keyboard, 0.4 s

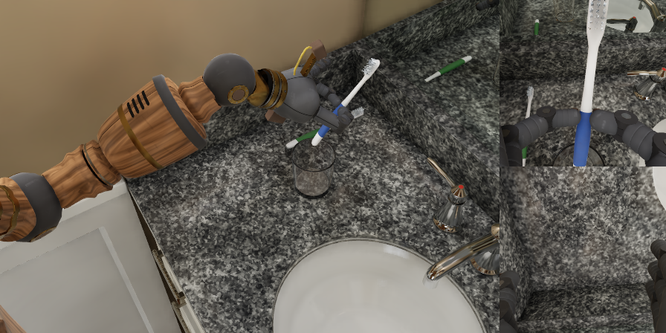R 433 677 145, 0 100 0, -49 0 87, 126, tips 0 -75 145, 23 74 147, 0 74 147, -23 74 147. L 116 692 684, 77 57 29, 35 0 -94, 7, tips 0 15 128, 23 -92 138, 0 -9 130, -23 -92 138. Camera 879, -5 77 63, 100 6 0

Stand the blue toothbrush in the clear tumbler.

L> a1 f6 s1 x7
